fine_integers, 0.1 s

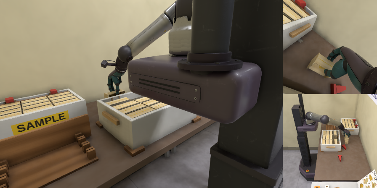R 578 -30 892, 3 0 -100, 100 -2 3, 35, tips 15 21 125, 23 71 125, 6 71 125, -10 40 59, -21 40 53. Base. Camera -186 383 1145, 75 -59 -31, -63 -78 -5
57777,-2997,89229,22266,21886,372,3460,1498,2133,12453,2329,7079,12531,638,7107,12529,-1003,3981,5851,-2107,3957,5288,0,0,0

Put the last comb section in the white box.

57781,-3026,92015,22276,21890,360,1945,1595,3332,12241,2258,6445,12415,622,6578,12395,-1018,4044,5735,-2105,4055,5200,-9,1,0
